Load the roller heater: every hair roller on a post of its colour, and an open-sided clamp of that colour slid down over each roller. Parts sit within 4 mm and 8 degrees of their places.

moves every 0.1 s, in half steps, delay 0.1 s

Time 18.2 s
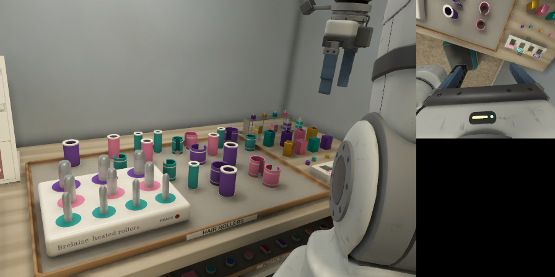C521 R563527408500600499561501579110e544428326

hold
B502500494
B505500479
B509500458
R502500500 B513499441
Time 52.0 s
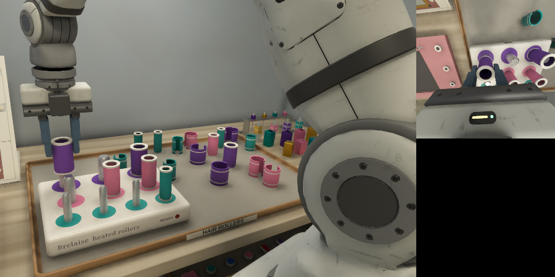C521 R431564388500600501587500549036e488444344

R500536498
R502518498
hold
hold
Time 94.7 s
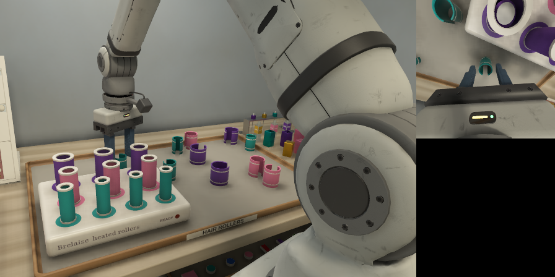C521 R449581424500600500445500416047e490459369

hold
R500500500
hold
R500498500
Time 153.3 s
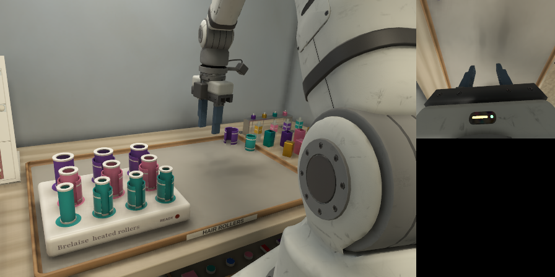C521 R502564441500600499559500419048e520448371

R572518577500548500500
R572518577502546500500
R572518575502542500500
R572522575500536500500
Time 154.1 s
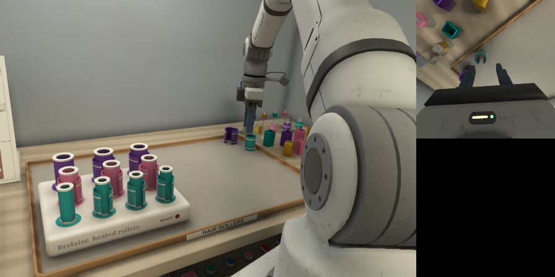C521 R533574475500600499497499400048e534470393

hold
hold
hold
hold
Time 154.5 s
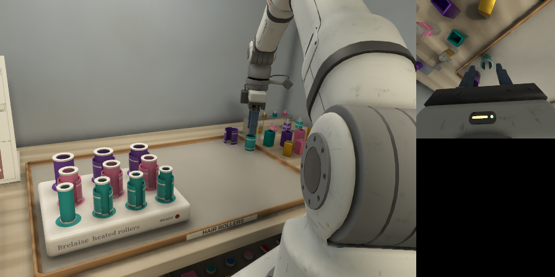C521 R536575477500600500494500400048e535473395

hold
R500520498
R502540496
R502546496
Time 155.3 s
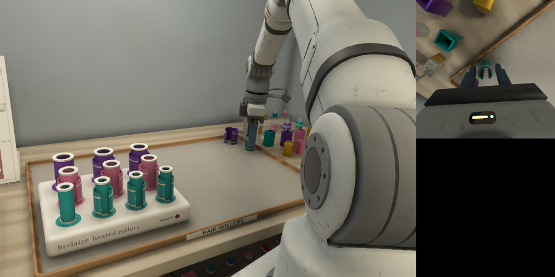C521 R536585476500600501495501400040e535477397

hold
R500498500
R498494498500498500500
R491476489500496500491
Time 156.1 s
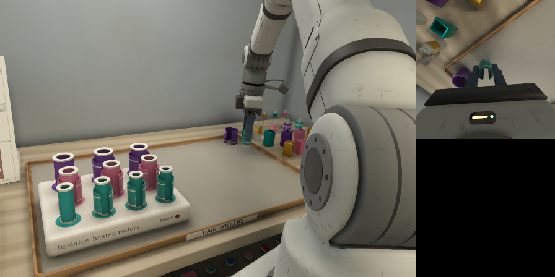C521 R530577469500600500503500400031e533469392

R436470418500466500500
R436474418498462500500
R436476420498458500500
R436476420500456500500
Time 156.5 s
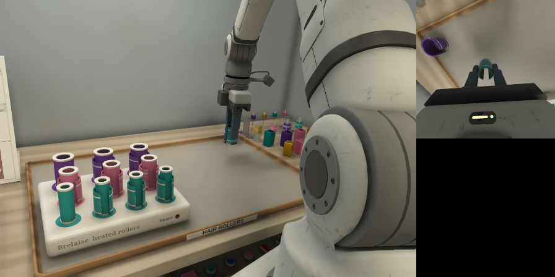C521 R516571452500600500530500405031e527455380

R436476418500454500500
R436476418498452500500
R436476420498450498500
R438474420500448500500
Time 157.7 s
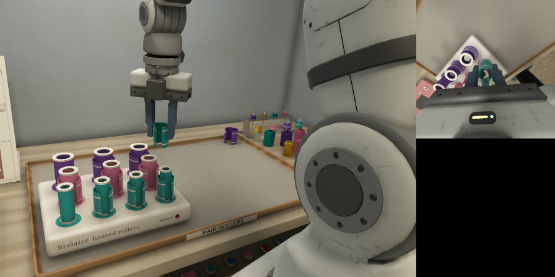C521 R474555399500600501599500488031e513433342

R436476420498454500500
R436474420500456500500
R436476420500460500500
R436478418498462500500
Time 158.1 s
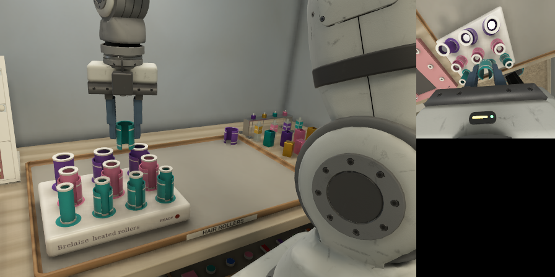C521 R461549381500600501597499522031e512431332

R436484420498466500500
R438502424498472502500
R445522433498478502500
R464538457498486500500
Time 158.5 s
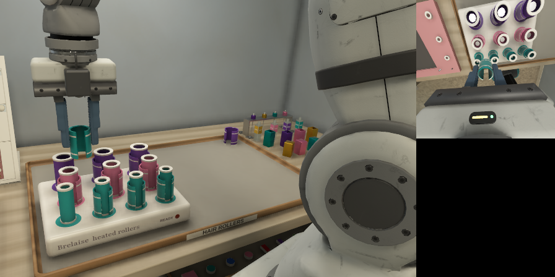C521 R447548364500600500589500545031e509430326

R482542480500494500500
R495528494
hold
hold
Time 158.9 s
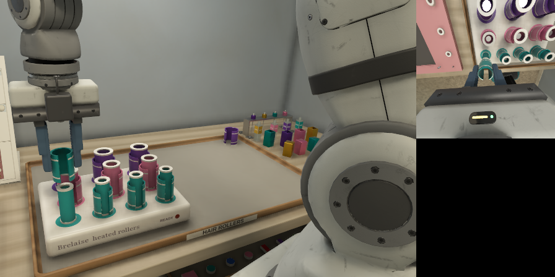C521 R444555360500600500587500549031e503432327

hold
R500500500
hold
R500506500
R500516500
R500528500
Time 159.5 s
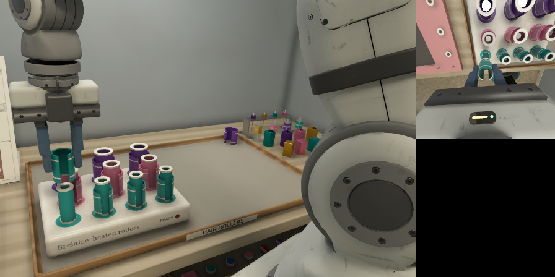C521 R444555360500600500587500549031e503432327

R500536500
R498546500
R500562500
R500564500
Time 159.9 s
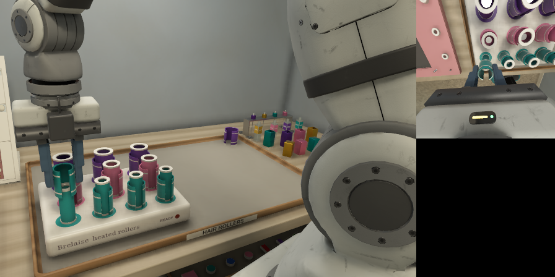C521 R444562360500600500587500549031e497434330

R500552500
R500532500
R500514500
hold
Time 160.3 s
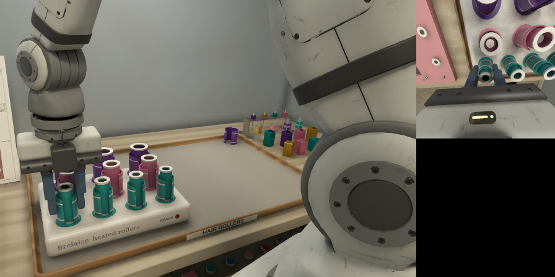C521 R444575360500600500587500549031e490439334

hold
R500500500500500500510
hold
hold
R500494500
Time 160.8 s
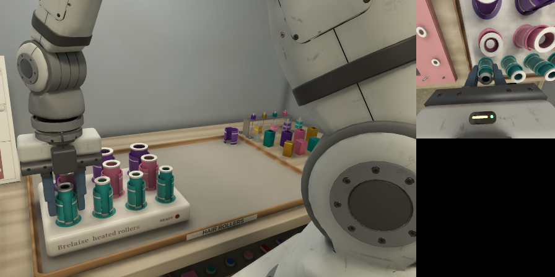C521 R444575360500600500587500549036e490439334

R502472500
R502446500500500500512
R502418502
R505404508500500500510
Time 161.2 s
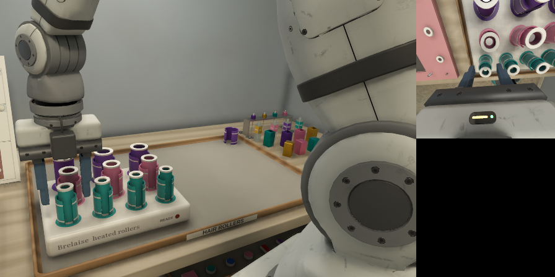C521 R444567360500600500587500549053e494437332

R519416530500504500500
R534440555500508500500
R546472578500512500500
R553498587500514498500
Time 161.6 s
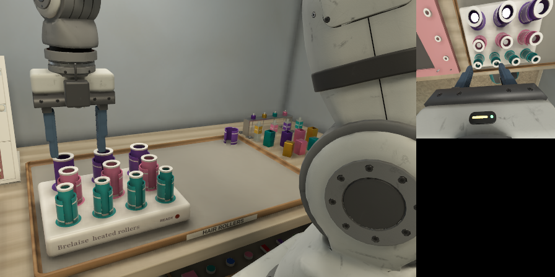C521 R449551369499600500589500546060e506431328

R553512591500516498500
R553518591500516500500
R555520591500518500500
R555518591502520500500
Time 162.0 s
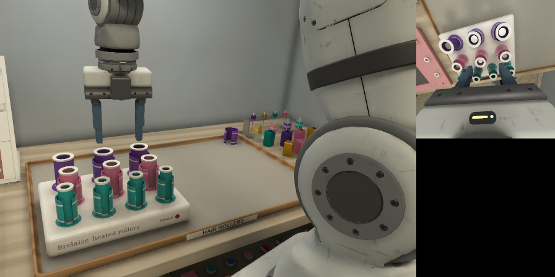C521 R460553388500600499594501535060e508432336

R555518591502522500500
R555518591502524498500
R555518591502524498500
R553518591500524500500
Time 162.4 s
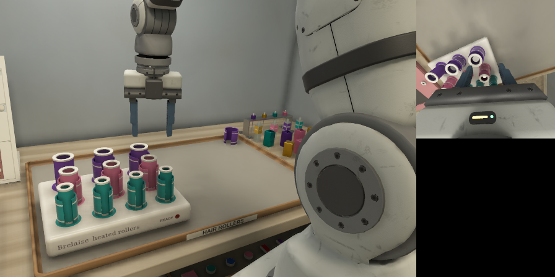C521 R472557408500600500598500518060e510436347

R553518589500524500500
R555518589502524500500
R555518589502524500500
R555518591500524500500
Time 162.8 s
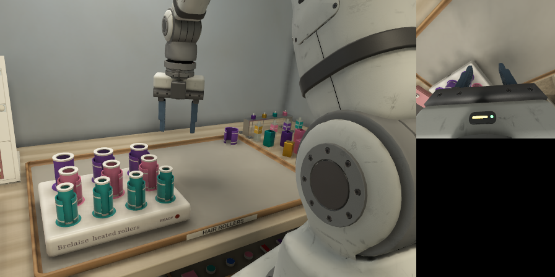C521 R483560425500600500600500502060e512442360

R553518591500524500500
R553518589502522498500
R555516589502522498500
R553516589502522500500
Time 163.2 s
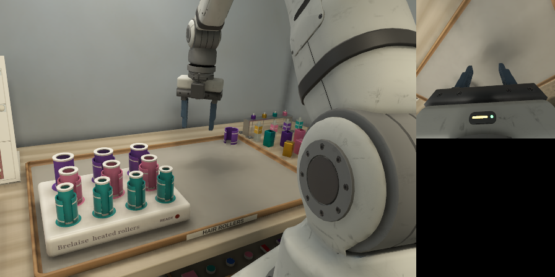C521 R496565447500600500598500483060e516450373

R553518589500520500500
R553518589500520500500
R555518591502518500500
R555518589502518500500
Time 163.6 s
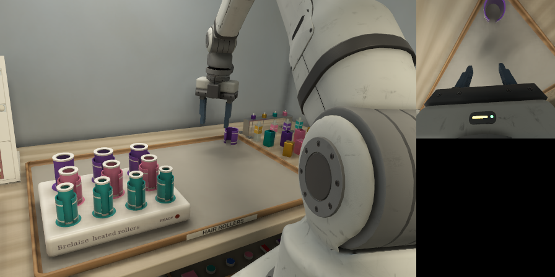C521 R508569467500600499595500467060e521462386

R553520587500516500500
R551522585500512500500
R541524568502508500500
R526522544502506500500
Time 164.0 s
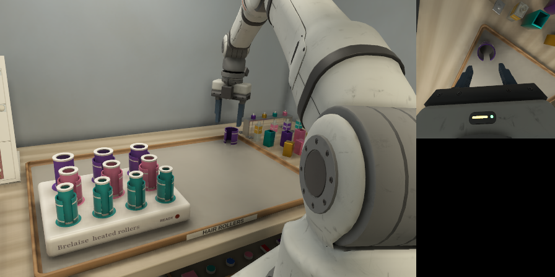C521 R519573485500600499591500458060e526480398

R512512521
hold
hold
hold
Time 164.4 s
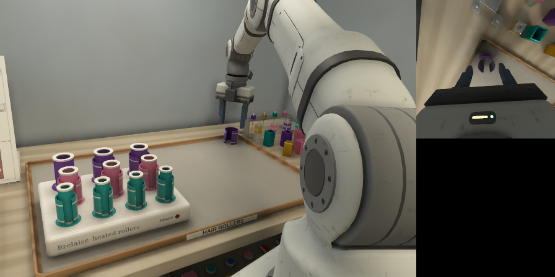C521 R522576490500600499590500456060e528488402

hold
R502518500
R502536500
R502544500
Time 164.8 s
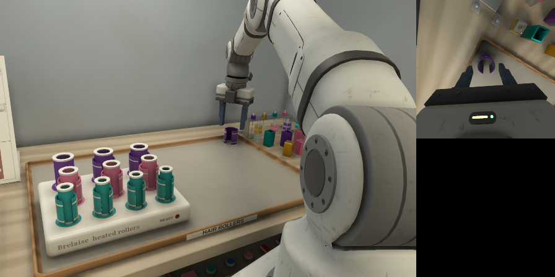C521 R522578489500600500590500456060e528488402

R500536500502500500478
R500522500
R500508500
R500502500
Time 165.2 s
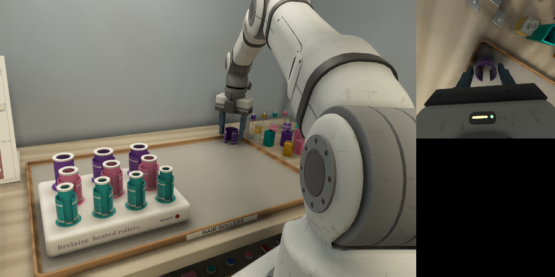C521 R522585490500600500590500456052e528491403

hold
hold
R500494498
R491474487500498500492
R477454474500496500500
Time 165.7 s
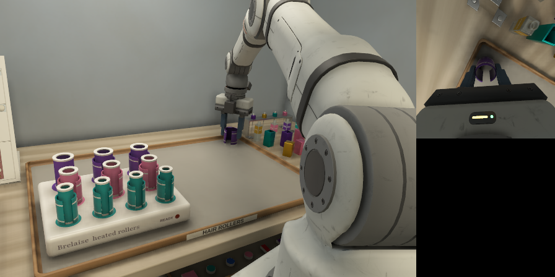C521 R522585489500600500590500456044e528491403

R457448452500492500500
R439456432498486500500
R430464423498482500500
R428470419500482500500
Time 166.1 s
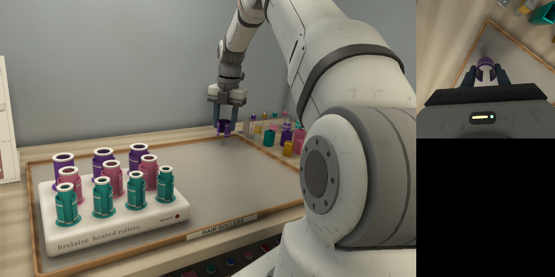C521 R513575480500600500592500462044e524476396

R428474419500480500500
R428474419498476500500
R428474419498476500500
R428474419500474500500
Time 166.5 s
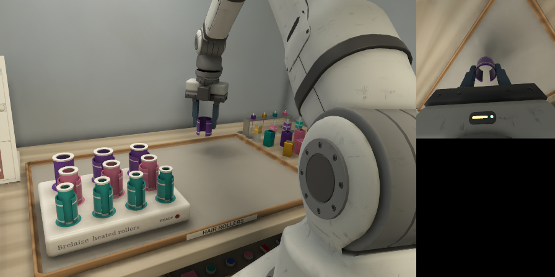C521 R497569462500600501597500477044e516462384

R428474419500474500500
R428474419498474500500
R428474421498472500500
R428474419498472500500
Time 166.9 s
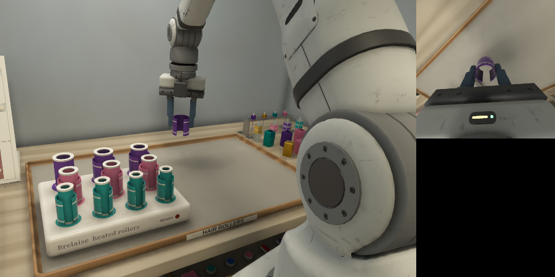C521 R481564445500600501600500496044e510452372

R428474419500474500500
R430474419500474500500
R430474419498472500500
R428474419498474500500
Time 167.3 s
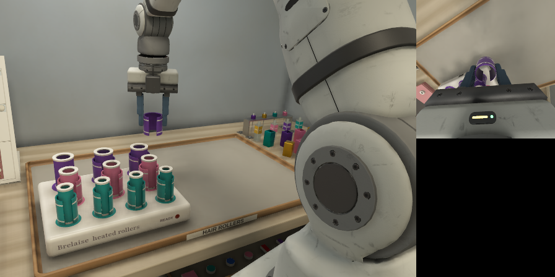C521 R468559429500600501599500514044e504445361

R428474419498476500500
R428474419500476500500
R428474421500478502500
R428478421498480500500
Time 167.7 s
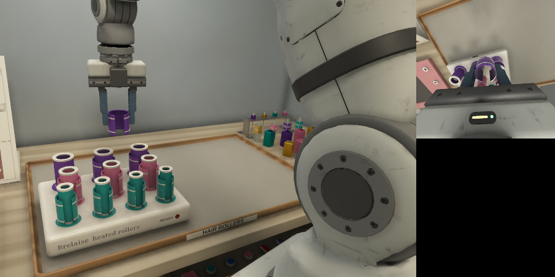C521 R450552409501600501594499535044e500441350

R428488421498484500500
R432502424500486500500
R452522446500490502500
R475534470
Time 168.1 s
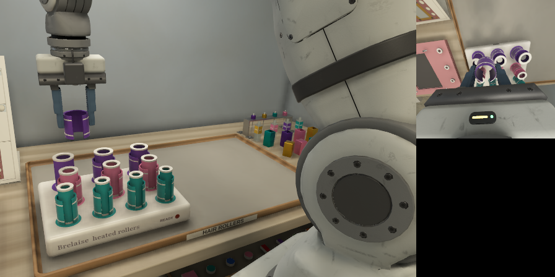C521 R435550392501600501588499547044e494440342

R491526491498498500500
hold
hold
hold
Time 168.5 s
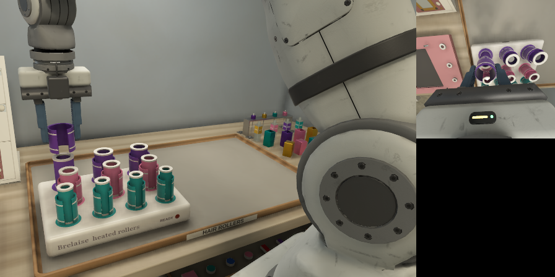C521 R431555388500600500587500550044e491441342

R502510498
R502522496
R500532498
R500540500
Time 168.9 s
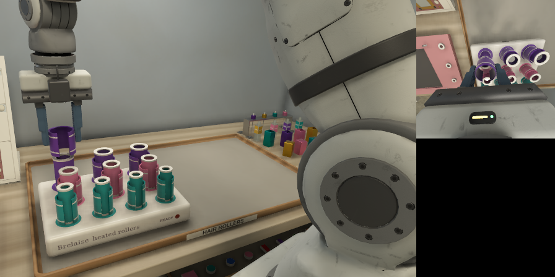C521 R431557388500600500587500549044e490442343

R500554500
R500564500
R500558500
R500544500
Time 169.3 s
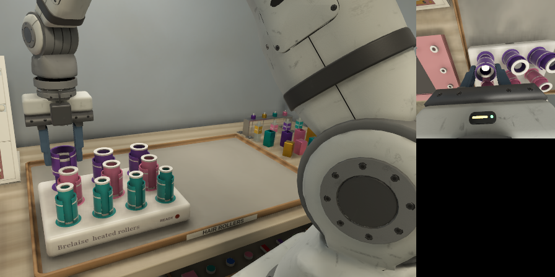C521 R431567388500600500587500549044e486446346

R502522500
R500506500
hold
hold
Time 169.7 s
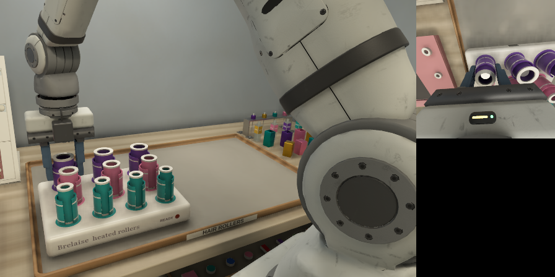C521 R431574388500600500587500549044e483449348

R500498500500500500510
hold
hold
R502494500
R502476500
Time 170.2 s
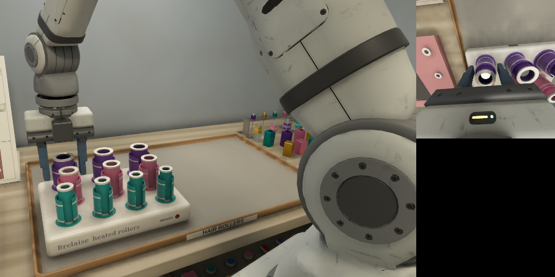C521 R431574388500600500587500549054e483449348

R502452498
R500426498
R500408498500500500531
R508402495
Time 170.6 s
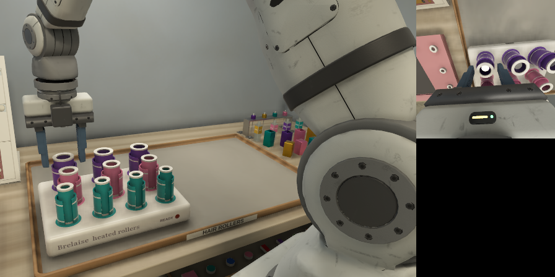C521 R431567388500600500587500549054e487445345

R517410488
R534436475
R549464463
R549484463
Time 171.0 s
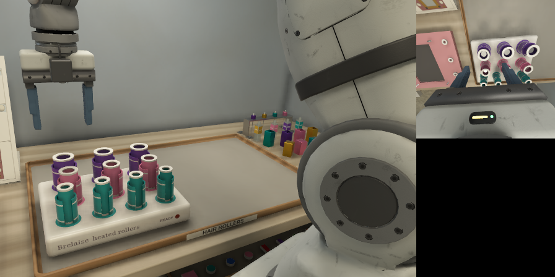C521 R435546385500600500587500549078e497437337

R537494470
R520500484
hold
hold
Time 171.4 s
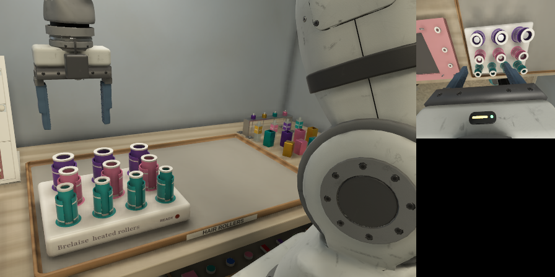C521 R443544379500600500587500549085e504432332

hold
hold
hold
hold
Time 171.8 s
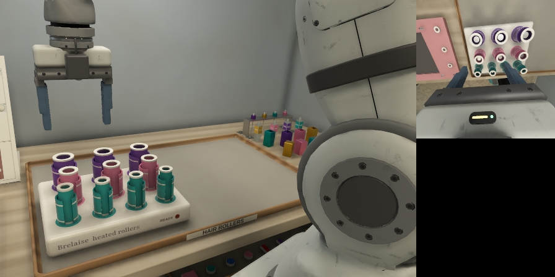C521 R443544379500600500587500549085e504433332

hold
hold
hold
hold
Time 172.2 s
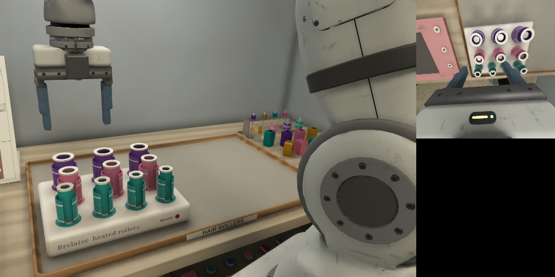C521 R443544379500600500587500549085e504433332

hold
hold
hold
hold
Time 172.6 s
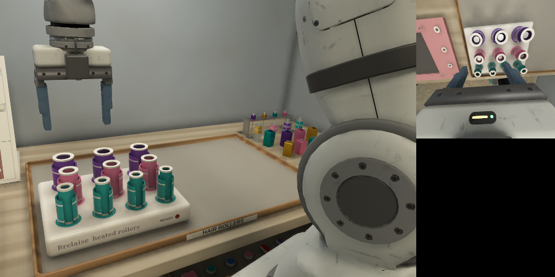C521 R443544379500600500587500549085e504433332

done
